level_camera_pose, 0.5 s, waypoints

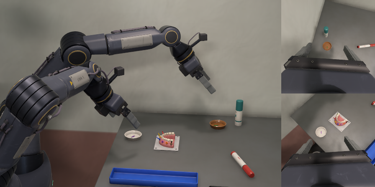R -62 579 1275, 45 80 39, 66 0 -75, 110. L 230 520 1429, 63 77 0, 1 0 -100, 110. Camera 1537, -1 36 93, 100 1 0
R485645569545580539566500425110 L558630607563577500501500400110

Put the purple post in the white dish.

done
